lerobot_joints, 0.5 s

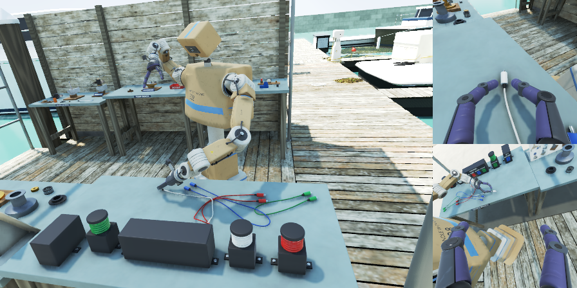R joints 57 103 15 143 -65 57 -116, 221 -281 1283, 42 54 -73, 46 -82 -34, 126, tips 0 -74 146, 0 74 147. L joints 43 35 -36 62 -70 10 106, 470 194 901, 20 -79 -58, -97 -26 1, 22, tips 0 20 146, 0 -19 146. Torso joints 567. Base. Camera 878 1206 1562, -53 -74 -41, -78 61 -8
{"right_j1.pos": 56.5, "right_j2.pos": 102.8, "right_j3.pos": 15.5, "right_j4.pos": 142.5, "right_j5.pos": -65.2, "right_j6.pos": 56.6, "right_j7.pos": -115.5, "right_grip.pos": 100, "right_thumb_x.pos": 0.0, "right_thumb_y.pos": -74.4, "right_thumb_z.pos": 146.1, "right_index_x.pos": 0.0, "right_index_y.pos": 73.6, "right_index_z.pos": 146.7, "left_j1.pos": 43.0, "left_j2.pos": 35.4, "left_j3.pos": -36.2, "left_j4.pos": 61.5, "left_j5.pos": -70.0, "left_j6.pos": 9.9, "left_j7.pos": 106.4, "left_grip.pos": 18, "left_thumb_x.pos": 0.0, "left_thumb_y.pos": 19.5, "left_thumb_z.pos": 146.1, "left_index_x.pos": 0.0, "left_index_y.pos": -19.4, "left_index_z.pos": 146.5, "t1.pos": 567.4, "forward.pos": 0.0, "left.pos": 0.0, "turn_left.pos": 0.0}

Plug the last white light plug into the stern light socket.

{"right_j1.pos": 56.6, "right_j2.pos": 102.8, "right_j3.pos": 15.5, "right_j4.pos": 142.6, "right_j5.pos": -65.2, "right_j6.pos": 56.7, "right_j7.pos": -115.5, "right_grip.pos": 100, "right_thumb_x.pos": 0.0, "right_thumb_y.pos": -74.4, "right_thumb_z.pos": 146.1, "right_index_x.pos": 0.0, "right_index_y.pos": 73.6, "right_index_z.pos": 146.8, "left_j1.pos": 43.6, "left_j2.pos": 31.1, "left_j3.pos": -39.6, "left_j4.pos": 54.1, "left_j5.pos": -66.5, "left_j6.pos": 10.5, "left_j7.pos": 101.9, "left_grip.pos": 18, "left_thumb_x.pos": 0.0, "left_thumb_y.pos": 19.7, "left_thumb_z.pos": 146.1, "left_index_x.pos": 0.0, "left_index_y.pos": -19.5, "left_index_z.pos": 146.4, "t1.pos": 567.4, "forward.pos": -0.1, "left.pos": 0.0, "turn_left.pos": 0.0}
